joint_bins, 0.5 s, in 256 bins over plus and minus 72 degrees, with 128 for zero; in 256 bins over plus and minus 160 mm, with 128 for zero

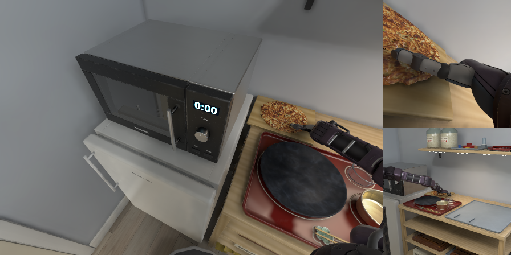R joints 37 70 -59 69 21 -45 88, 484 -597 820, 15 -22 -96, 56 -78 27, 73, tips 99 1 48, 16 83 106, 3 90 105, -11 90 103, -25 88 86. Torso joints 663. Base. Head -10 48. Camera 127 -17 1382, 65 -11 -75, -17 -98 0

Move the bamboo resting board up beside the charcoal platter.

128 128 128 128 128 128 128 244 128 128 128 131 132 126 128 128 128 128 128 128 128 128 128 128 128 128 128 128 128
